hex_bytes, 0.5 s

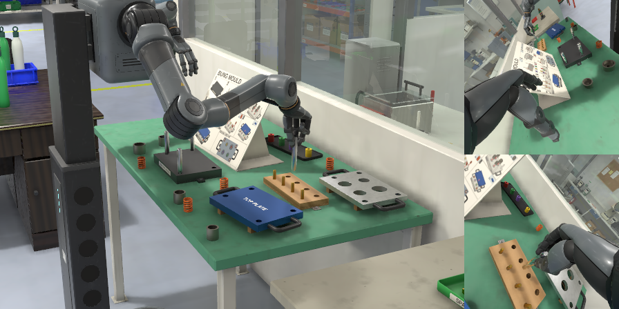R 187 657 1997, 1 100 0, 58 -1 81, 6, tips 17 37 123, 25 60 124, 6 58 125, -13 42 57. L -211 575 2652, 0 100 -1, -64 1 77, 96, tips 17 13 122, 29 -106 123, 6 -107 125, -18 -107 121. Base. Camera 828, 0 33 94, 100 1 0

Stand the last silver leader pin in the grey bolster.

DCE78D87E7F47FBA56FFF8008107F48008008008007F48017FE80F7F2800800800800800800000800800800800800800800800800800800800800800800
